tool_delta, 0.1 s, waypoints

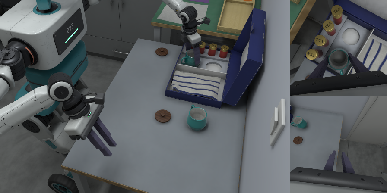R -120 725 476, 40 91 -13, -31 1 -95, 26. L 238 887 1138, 19 98 7, 34 0 -94, 82. Base. Camera 945, -1 72 69, 100 1 0

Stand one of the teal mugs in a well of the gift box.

R499500500500500500500 L500500502500500500490 B499500500
